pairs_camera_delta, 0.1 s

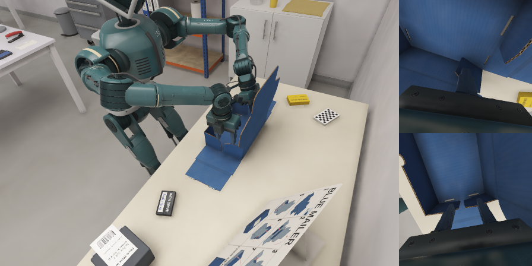R 99 20 925, 18 65 74, 84 29 -45, 51. L 230 -72 1030, 31 86 41, 54 -51 67, 0. Base. Camera 762, -6 -70 -71

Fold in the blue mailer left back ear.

R: position x=+1 y=+12 z=+11 rotation rx=+0.5 ry=-0.9 rz=+0.5 grip=+1 | L: position x=+1 y=-49 z=+9 rotation rx=+4.6 ry=-1.7 rz=+1.9 | base forward=+0 left=+0 turn_left=+0.0
